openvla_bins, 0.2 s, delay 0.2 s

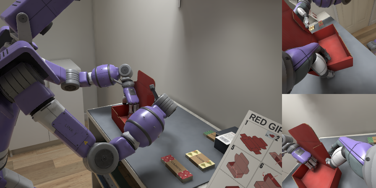R 50 66 1106, -57 28 77, 77 -17 62, 0, tips 15 40 121, 20 55 123, 4 55 122, -12 57 122. L -71 106 1260, -19 92 34, -54 -39 74, 40, tips 13 -16 125, 21 -72 125, 4 -70 123, -12 -67 120. Base. Camera 1411, 2 -93 -37

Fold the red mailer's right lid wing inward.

127 127 131 128 137 131 0 127 126 131 128 131 131 128 128 128 128 127 128 128 128 128 128 128 128 101 128 128 128 128 128 128 128 128 128 128 128 128 128 128 128
